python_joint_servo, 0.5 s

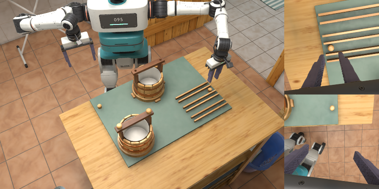R joints 113 50 -81 118 -64 105 -126, 351 -199 264, 0 0 -100, 30 -95 0, 122. L joints 129 82 -126 93 -85 92 38, 402 515 132, 0 0 -100, 47 -88 0, 38. Torso joints 384. Base. Camera 1321 109 1282, -58 0 -81, 4 100 -2
right.servo_j([1.968, 0.880, -1.422, 2.053, -1.119, 1.838, -2.194])
right.gripper.move(0.122)
left.servo_j([2.247, 1.430, -2.198, 1.624, -1.477, 1.614, 0.657])
left.gripper.move(0.038)
torso.move(0.384)
base.move(0.000, 0.000, 0.000)

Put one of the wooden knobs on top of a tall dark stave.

left.servo_j([2.020, 1.446, -2.132, 1.633, -1.526, 1.450, 0.662])
